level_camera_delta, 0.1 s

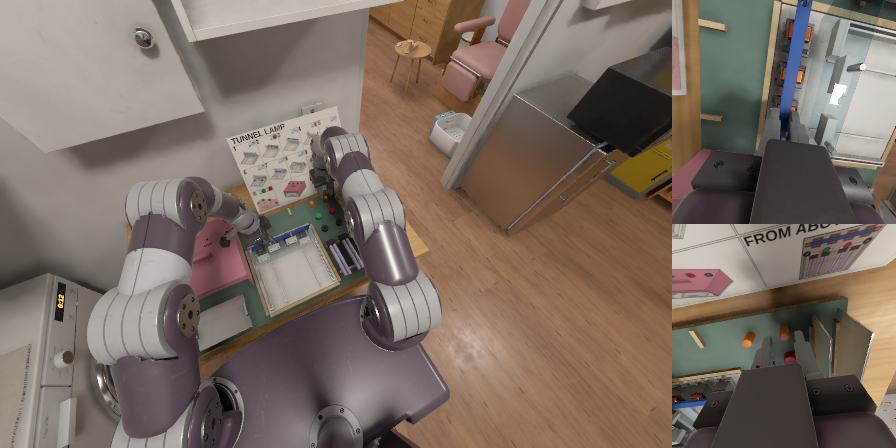R -42 758 633, 0 100 0, 89 0 45, 30. L -227 753 419, 23 97 11, 44 0 -90, 15. Base. Camera 829, 0 84 54, 100 0 0

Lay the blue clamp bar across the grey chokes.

R500500501500500500500 L500502500500500500486 B500500500
